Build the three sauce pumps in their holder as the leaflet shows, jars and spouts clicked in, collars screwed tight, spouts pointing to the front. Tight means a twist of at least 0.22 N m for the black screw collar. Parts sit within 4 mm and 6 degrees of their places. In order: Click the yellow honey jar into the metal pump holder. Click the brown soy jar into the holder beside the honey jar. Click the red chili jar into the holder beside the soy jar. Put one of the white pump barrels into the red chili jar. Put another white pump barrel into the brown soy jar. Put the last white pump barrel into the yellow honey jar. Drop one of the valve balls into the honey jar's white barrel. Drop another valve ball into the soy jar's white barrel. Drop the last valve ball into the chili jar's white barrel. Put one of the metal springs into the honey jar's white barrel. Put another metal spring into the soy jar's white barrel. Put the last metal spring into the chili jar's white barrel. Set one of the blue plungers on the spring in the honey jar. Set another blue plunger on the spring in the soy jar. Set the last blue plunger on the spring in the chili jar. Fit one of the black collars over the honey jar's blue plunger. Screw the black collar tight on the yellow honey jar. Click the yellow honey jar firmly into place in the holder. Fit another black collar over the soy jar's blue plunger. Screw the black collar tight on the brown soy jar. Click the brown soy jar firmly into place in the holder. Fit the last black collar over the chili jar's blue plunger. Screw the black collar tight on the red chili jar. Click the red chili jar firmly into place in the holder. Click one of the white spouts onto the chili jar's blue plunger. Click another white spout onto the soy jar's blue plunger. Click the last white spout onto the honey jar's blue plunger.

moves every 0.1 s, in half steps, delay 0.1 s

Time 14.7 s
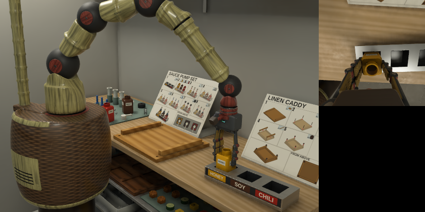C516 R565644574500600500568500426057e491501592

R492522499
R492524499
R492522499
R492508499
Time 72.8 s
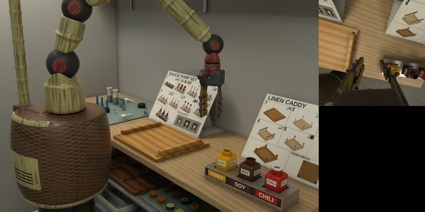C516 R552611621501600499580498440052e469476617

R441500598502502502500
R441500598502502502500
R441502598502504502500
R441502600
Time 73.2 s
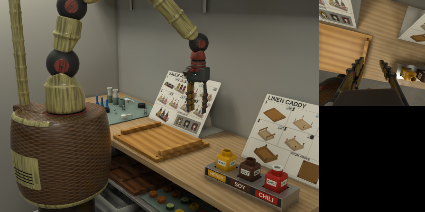C516 R539612642501600499579499438052e462473626

R441502600502502500500
R443500600502502500500
R441500598502502500500
R443502598502504500500
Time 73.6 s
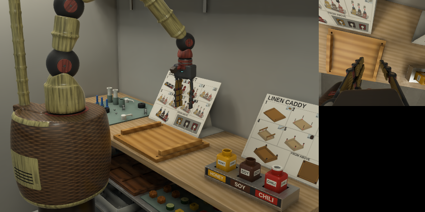C516 R527613663501600499578498437052e456472634

R443502598
R443502600502502502500
R441502600502502502500
R441502600502504502500
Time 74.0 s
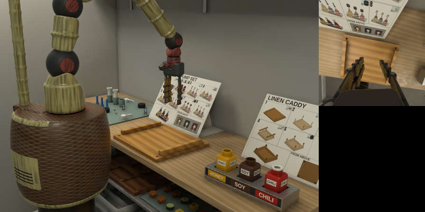C516 R515614684501600499576499435052e452472644

R443500600
R443502600502502500500
R443502600502502500500
R443502600504504500500
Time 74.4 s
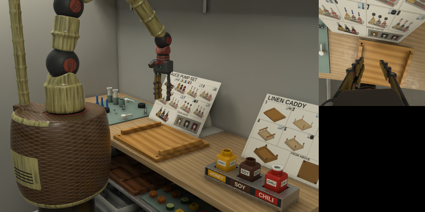C516 R503615705501600498575498434052e447474654

R443502600
R443502600502502502500
R445500600502502502500
R445502600502504500500
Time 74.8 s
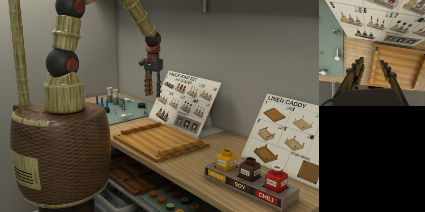C516 R491616727501600499573499432052e443477664

R445502598
R443502598502502502500
R445502598504504502500
R445502598
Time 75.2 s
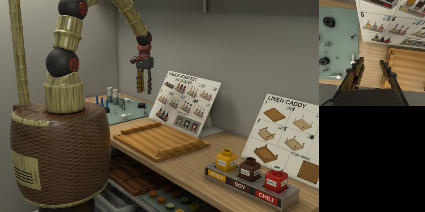C516 R479617748500600499571499430052e439482676

R445502596502502500500
R445502596502502500500
R445502598
R445502598502504500500
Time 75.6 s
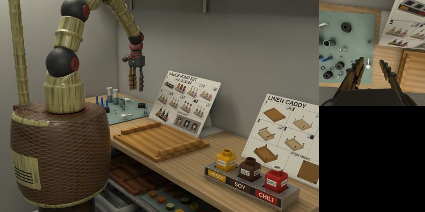C516 R467618769501600499570499429052e434490688

R445500596
R445502596504504502500
R445502596
R445502594502502500500
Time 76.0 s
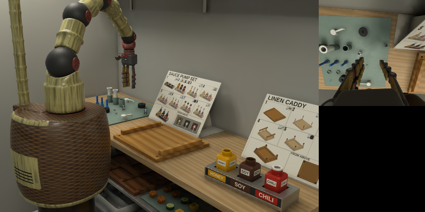C516 R455620791500600499568499427052e430501701

R450500587502502500500
R459500569
R475498544504502500500
R491496515
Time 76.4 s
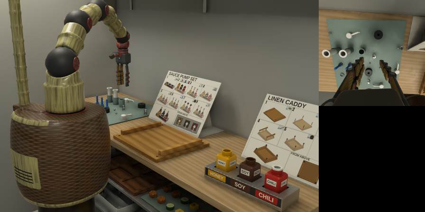C516 R446620806500600499567499426052e425512710

hold
R500494494
hold
hold
